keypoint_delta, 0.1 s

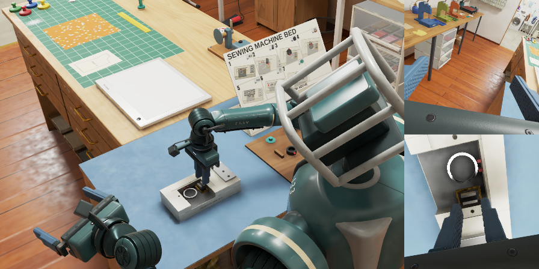R -75 1007 1121, -6 100 4, -56 -7 82, 25. L -312 678 675, -76 17 63, 63 -7 78, 110. Base. Camera 1082, -5 60 80, 100 8 0

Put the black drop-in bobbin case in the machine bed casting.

R549490502461501527457485520 L501500500 B500500500
